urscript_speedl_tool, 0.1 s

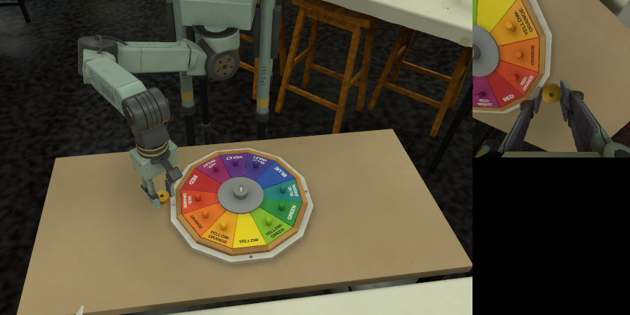R -167 727 590, -1 100 0, -76 -1 -65, 32. Base. Camera 830, 0 72 70, 100 0 0

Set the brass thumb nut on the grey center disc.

speedl(in_tool([0.123, -0.191, -0.005, -0.02, -0.01, -0.61]), a=5)
rq_move(209)
set_base([0.000, 0.000, 0.00])
